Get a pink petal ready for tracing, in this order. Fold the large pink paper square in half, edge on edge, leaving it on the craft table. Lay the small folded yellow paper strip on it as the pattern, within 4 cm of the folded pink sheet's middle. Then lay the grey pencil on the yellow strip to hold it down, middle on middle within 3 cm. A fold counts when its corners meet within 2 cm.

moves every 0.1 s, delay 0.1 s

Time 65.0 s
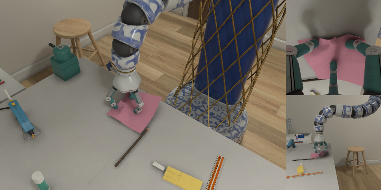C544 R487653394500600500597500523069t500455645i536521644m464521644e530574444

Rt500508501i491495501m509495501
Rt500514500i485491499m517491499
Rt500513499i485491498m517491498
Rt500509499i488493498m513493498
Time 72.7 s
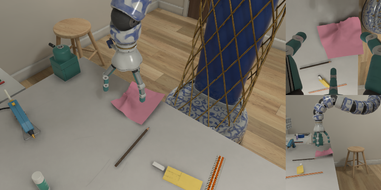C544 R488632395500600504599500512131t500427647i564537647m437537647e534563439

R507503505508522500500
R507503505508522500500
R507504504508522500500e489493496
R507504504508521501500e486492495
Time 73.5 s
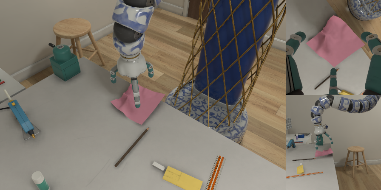C544 R493635398505597523591504460132t500426647i564537647m436537647e526560435

R508504505507522500500e471488502
R507503504507522500500e467489503
R508503505508522500500e466491502
R507503505508523500500e465493502
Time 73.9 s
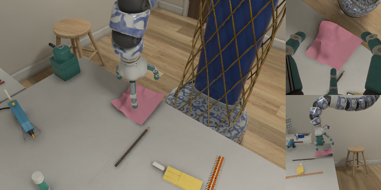C544 R495636400511595528581508441132t500426647i564537647m436537647e520557436

R506503505508523500500e468496501
R507504506508522500500e470497501
R507504506508522500500e473498502
R506506505507520500500e477502500
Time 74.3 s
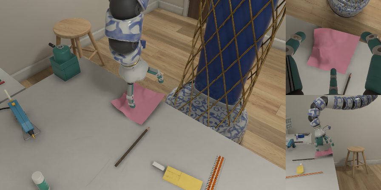C544 R497638401518593533563515424132t500426647i564537647m436537647e510556436

R506510504506518500500e483507499
R505514503504512500500e489510499
R504515501502507500500
R501514501
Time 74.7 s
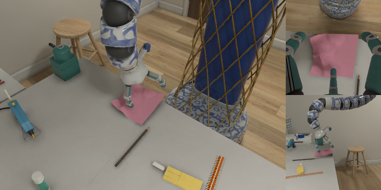C544 R499641403525590536547521414132t500426647i564537647m436537647e504557436

R501510501
R501506500
hold
R503501504
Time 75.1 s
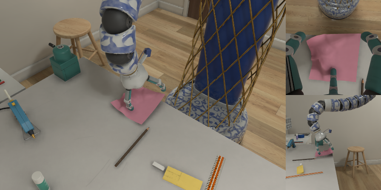C544 R499645403526590536545522413132t500426647i564537647m436537647e503559436

R505501507
R508501510
R509501511
R509501511
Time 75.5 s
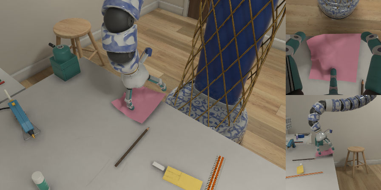C544 R500645404525590535544521413132t500426647i564537647m436537647e505559438

R509500511m501499500
R508500512
R509500511
R506500508
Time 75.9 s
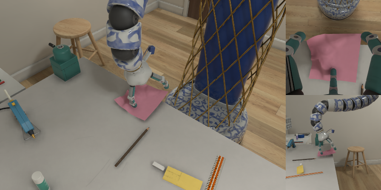C544 R503645408525590535544521413132t500426647i564537647m436537646e510559441

R504499505
R503494502500499501500e510499498
R502490501499500501500e518499498
R502489499496500503500e534500498
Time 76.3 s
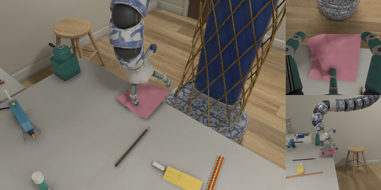C544 R504644409525590535545521413132t500426647i564537647m436537646e513559441

R503492502495500504500e545504498
R504495504493500505500e552506499
R505497507493500506500e551505500
R505497507492500507500e551504504
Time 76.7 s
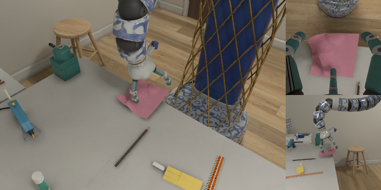C544 R504642409522593530544517412132t500426647i564537647m436537646e524560441

R505497507490500509500e552503507
R506497507489500510500e555503510
R506496508487499511500e555503515
R507497508486499512500e557506519
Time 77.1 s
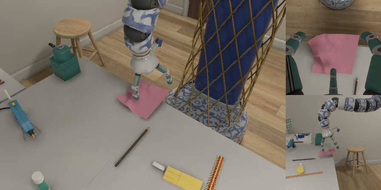C544 R505641411515597519542511410132t500426647i564537647m436537646e541561443

R507496509485499512500e555506523
R506496508484500513500e552508527
R507496509484500513500e550510531
R506496508483500514500e548512535
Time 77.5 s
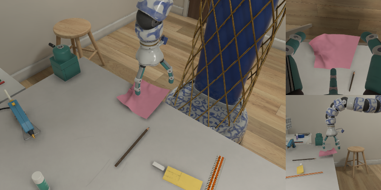C544 R507640413503600502542501409132t500426647i564537647m436537646e558562450

R506495508483500514500e544516538
R505496507484500513500e539518540
R505497506488500510500e528515532
hold
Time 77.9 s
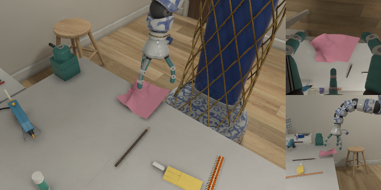C544 R508639415489598483542489410132t500426647i564537647m436537646e572567461

hold
hold
hold
R499511497499501501500e498513505
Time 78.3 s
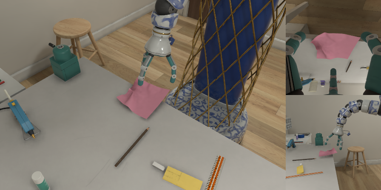C544 R508639416484596477543486411132t500426647i564537647m436537646e576569466

R497523495498502502500e494527509
R495533493498503502500e490539514
R495536493498502502500e488538513
R496534493
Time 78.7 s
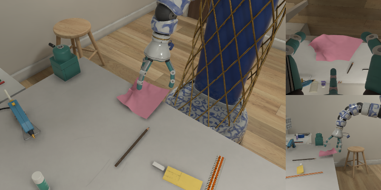C544 R507646414482595476541485410132t500426647i564537647m436537646e573579469

R496530494
R497523495
R498518496
R498513496
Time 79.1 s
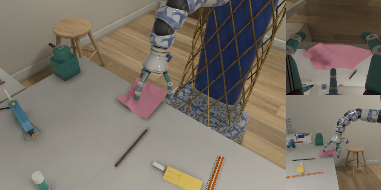C544 R506655412481595476541485410132t500426647i564537647m436537646e571584470

R499509497
R499505498
hold
hold
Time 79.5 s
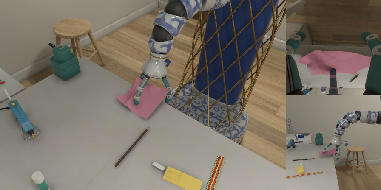C544 R505659411481595476541485410132t500426647i564537647m436537646e569586470

hold
R499500499t500503500i496498501m505497501
R498500498t500516502i479488503m522488503
R498498497502500498500t500506501i492496502m509495502
R499497498505500496500t500519501i475486500m527484501
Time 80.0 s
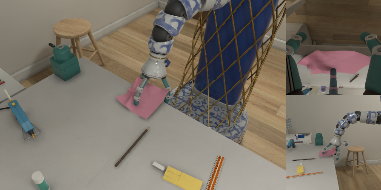C544 R504658410481595475541485410115t500434648i554531649m441534647e569586470

R500495498509500493500t500494498i509505497m497501499
R500494499511500492500m496503499
R501493500514500490500m491506498
R499491498515500489500m494504499
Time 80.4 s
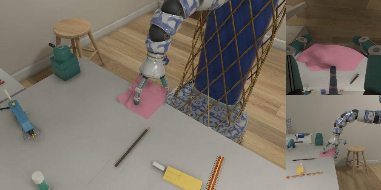C544 R504657410486597481540488409113t500434647i553531648m443533647e565585466

R499489498516500488500t500499500m496502499
R499489499516500488500m499500500e463481465
R498489498514500489500m502499501e466479468
R499491498512500490500m503498501e469480473
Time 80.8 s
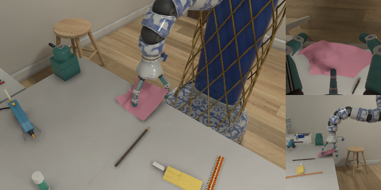C544 R504654410497600497539499408126t500430646i560535646m436537645e555581456

R499494499m504498501e478487483
R500497500505500496500
Rm505497502
hold
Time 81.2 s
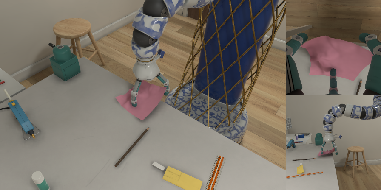C544 R504651409505600507539505408126t500430647i560535646m437536646e548576449

Rm505497502
Rm505497502
R500500499502500498500t500511500i495497500m512493500
R498499496504500497500
R496498494506500495500i495497500e473489486
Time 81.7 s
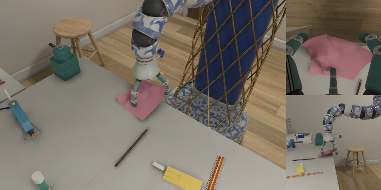C544 R504651409506600508539505408122t500432647i560534646m439535646e547575449

R495497494508500494500t500499500i495497500
R496497494508500494500i495497500
R496497495508500494500t500498500
R497497495508500494500t500503500m499500501
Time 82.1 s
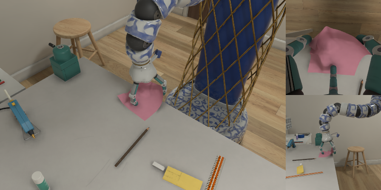C544 R502650407510598515540510409105t500438647i553531646m450529646e539572444

R498497496508500493500t500506501i491495501m510494501
R498497498507500494500t500519499i476486498m524486497
R499498499506500495500t500521498i472484496m528484495
Rt500515498i482490497m518490497
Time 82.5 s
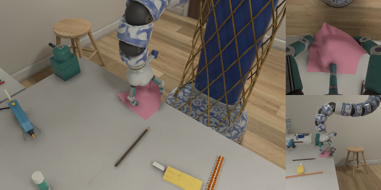C544 R501649406516596523541515410086t500444647i544525647m459523646e529570441

Rt500511498i490494498m510495498
Rt500488501i519511503m478513504
Rt500481502i526515503m472516504
Ri524514502
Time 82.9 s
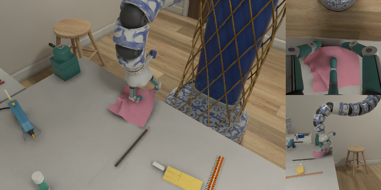C544 R501649406519595526541517410051t500460645i527516644m475515644e525569440

hold
Rm490506500
R501499500m491505500
Rm490506499
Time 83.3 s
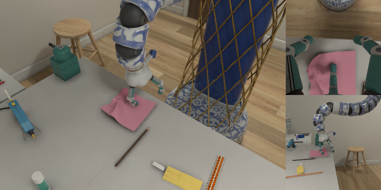C544 R501648406519595526541516410097t500441647i551529647m454526647e525569440

Rm490506499
hold
hold
hold
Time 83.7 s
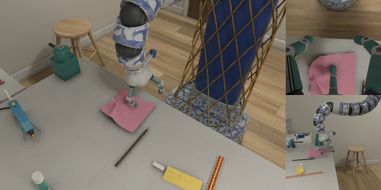C544 R501648406519595526541516410102t500441647i551529646m448530646e525568440

R498487497t500509499i492496500m506496501
R495474493500498500500t500513500i489494500m511494501e488474497
R492471490498492500500i489494500e490473495
R491478488495485500500t500506500i491494500m510494500e496483494
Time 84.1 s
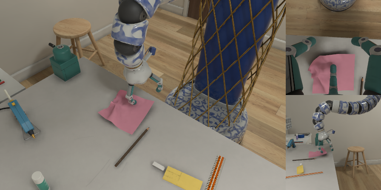C544 R499643404518595526543516411083t500452647i542525646m456526647e523563439

R492487489494481500500i496497500m504498500e501492496
R492494489494479501500t500504500i496498500m504498500
R492497489494478501500t500500499i499500500m501499500
R492498489493478501500t500510498i488493497m513493497e507503497
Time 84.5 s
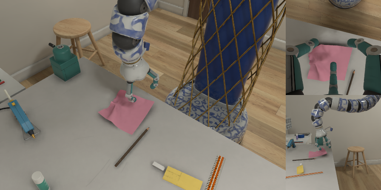C544 R497640401513596523559511420073t500456647i538522647m460523647e524561438

R492499490493478501500t500502500i499499500m503498500e507503499
R492499490493478501500t500512498i486492497m514492497e507504499
R491499489493478501500t500497501i505503501m497502501
R491499489493478501500t500497501
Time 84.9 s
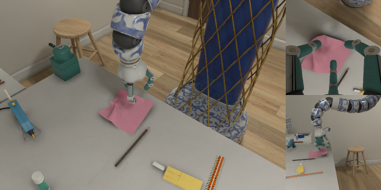C544 R494640397508598519578506437055t500463645i529517645m470518645e525562437

R491498489493478501500
R492499490493478501500i504502501
R492499490493478501500
R492499490493478501500
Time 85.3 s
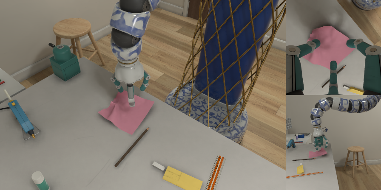C544 R490640393503599512591502458067t500458647i536521646m464521646e526561438

R492499490493478501500
R493499490493479501500
R492499490493478501500
R492499490494479501500
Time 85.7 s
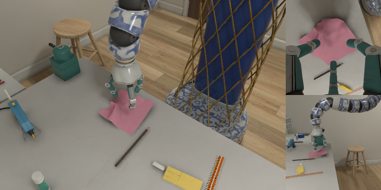C544 R487639389501600505598500482068t500458647i537521647m464521646e526561439

R494499493495485500500
hold
R500499500499497500500
R501499500
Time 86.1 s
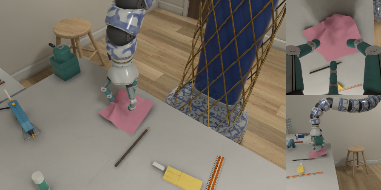C544 R485639387500600500600500498068t500458647i537521647m464521646e525561440

hold
hold
R501512501
R501524501
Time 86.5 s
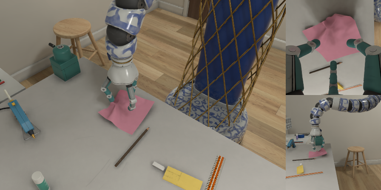C544 R485640387500600500600500498068t500458647i537521647m464521646e525561440

R501530501
R501528500e496522502
R501522500
R501517500
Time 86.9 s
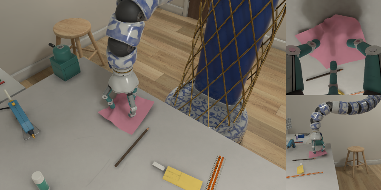C544 R485649387500600501600500498068t500458647i537521647m464521646e523566440

R502514500
R501511501
R501507501
R501504501
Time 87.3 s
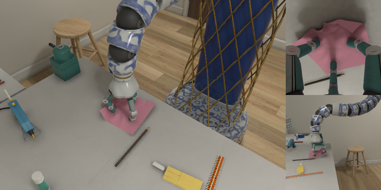C544 R485653387500600500600500498068t500458647i537521646m464521646e522570441

R504504504
R507504508m499500501
R511504513m499501501
R515504517
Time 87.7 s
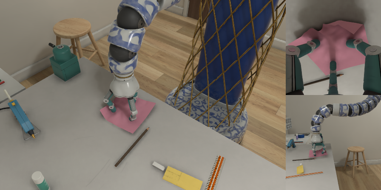C544 R486653388500600500600500498067t500458647i535520646m463520646e523570441

R518504521
R519504523t500501499i502502501
R519504522
R517504520m501503501
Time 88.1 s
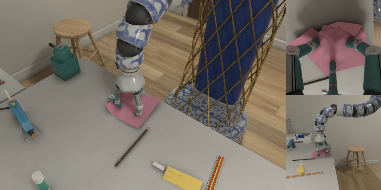C544 R491653394500600499600500498067t500458646i534520646m463519646e532572444

R513504515i504502502
R510504512501501501500m502503501e515508506
R507504508501507501500m502503501e509510505
R504504504501515501500t500500501i505503502m502503501e504509503
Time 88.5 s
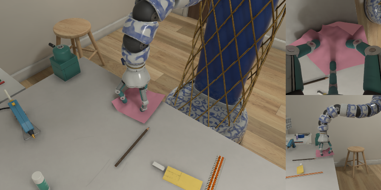C544 R495653399501600499600499497067t500458646i534520646m462521647e540573446

R503504502501526501500
R502504502501536501500i505504501m502501500
R502504501500545500500
R502504501500551500500i503504501m500498500
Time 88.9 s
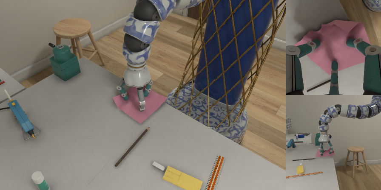C544 R495653400500600500595500468069t500458647i537520647m465525647e541574447

R502504500500554500500i502504501
R502504500501555501500m499497500
R502504500501555501500i501504501
R501504501500555501500m498496501
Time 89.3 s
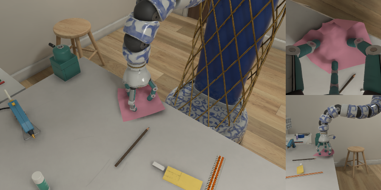C544 R495653399500600500561500421068t500458647i538520647m466524646e540574446

R501504501500556500500t500499500i500504501m497496501
R501504501500556500500i500504501m497496501e500499501
R501504501501556500500i500504501m496496501e501498500
R501504501501556500500e501499500
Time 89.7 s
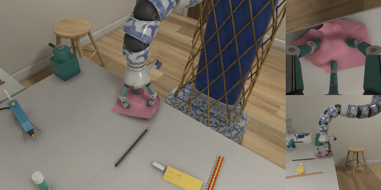C544 R495653399501600499503499400068t500458647i537522647m465522646e541574447

R501504501501555500500e501500500
R501504501501555500500i501502501e501500500
R502504501501555500500m497498501e499500500
R501504501501556500500e500500500
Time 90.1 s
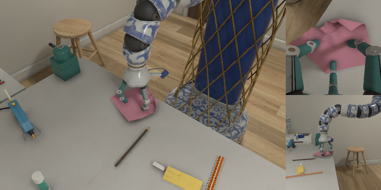C544 R495653399500600499445500416068t500458647i536522647m464520647e541573446

R501504501501556500500t500501500m496499501e498500500
R501504501501555499500i501501501
R501504501500553499500m496499500e497505501
R501504501500549499500e497506501
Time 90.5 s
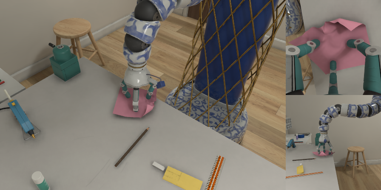C544 R495653399500600500405500470068t500458647i536522647m464520647e541573446

R501504501500541500500i501501500m496500500e499507501
R502504502501532499500m496500501
R505504504501520499500
R508504507m496500501
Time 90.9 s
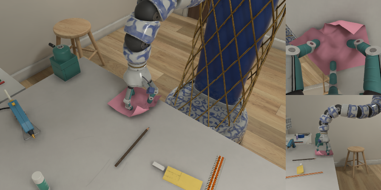C544 R495653399500600499400500507068t500458647i536522646m464520646e541574447

R512504511
R514504513i502500501
R514504513i502499501
R513504512m496500502
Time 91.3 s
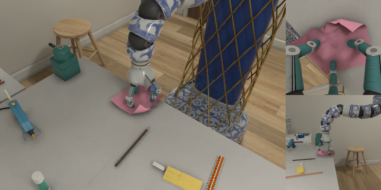C544 R498653402500600500401500512068t500458647i536523646m464521646e545574448

Ri501498501
R507504505m495500502
hold
Ri501498500
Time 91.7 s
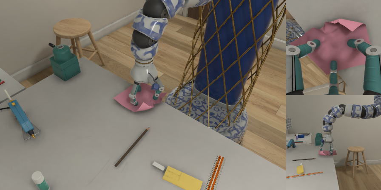C544 R501653405500600500401500512068t500458647i537522647m465521647e549574449

Rm494500501
R502504501500501499500i500497500
Rm493500501
hold
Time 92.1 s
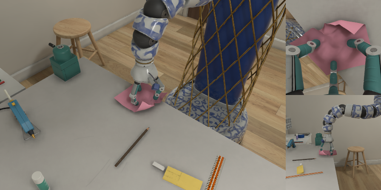C544 R501653405500600500401500513068t500458647i537521646m465521646e549574449

Rt500499500m493499501
hold
R502503501i501498501
R502501501i501498501
R502497501m493500501
R501493501
